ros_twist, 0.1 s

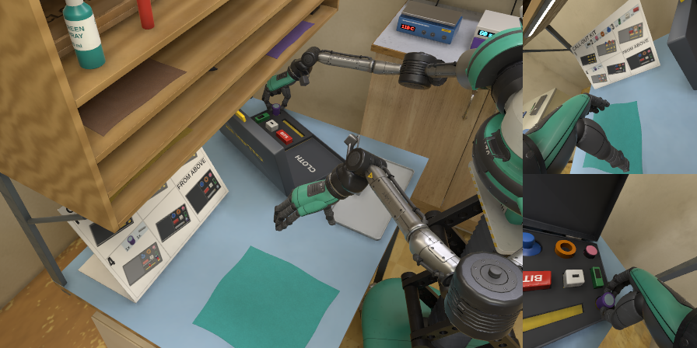R 586 -526 860, 1 0 -100, 100 -1 1, 20, tips 15 29 124, 24 65 125, 6 63 125, -10 43 56, -22 42 51. L 489 99 1021, 0 0 -100, -100 0 0, 96, tips 15 12 123, 21 -106 124, 4 -106 125, -13 -107 122, -28 -104 102. Base. Camera 536 775 1846, 6 -70 -71, -100 -8 0

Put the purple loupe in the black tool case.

right_twist: {linear: {x: 0.002, y: 0.001, z: -0.022}, angular: {x: 0.00, y: 0.00, z: 0.00}}
right_gripper: {position: 0.005}
right_thumb: {thumb_x: 0.000, thumb_y: 0.000, thumb_z: 0.000}
right_index: {index_x: 0.000, index_y: 0.000, index_z: 0.000}
right_middle: {middle_x: 0.000, middle_y: 0.000, middle_z: 0.000}
right_ring: {ring_x: 0.000, ring_y: 0.000, ring_z: 0.000}
right_little: {little_x: 0.000, little_y: 0.000, little_z: 0.000}
left_twist: {linear: {x: 0.000, y: 0.000, z: 0.000}, angular: {x: 0.00, y: 0.00, z: 0.00}}
left_gripper: {position: 0.096}
left_thumb: {thumb_x: 0.000, thumb_y: 0.000, thumb_z: 0.000}
left_index: {index_x: 0.000, index_y: 0.000, index_z: 0.000}
left_middle: {middle_x: 0.000, middle_y: 0.000, middle_z: 0.000}
left_ring: {ring_x: 0.000, ring_y: 0.000, ring_z: 0.000}
left_little: {little_x: 0.000, little_y: 0.000, little_z: 0.000}
cmd_vel: {linear: {x: 0.000, y: 0.000}, angular: {z: 0.00}}
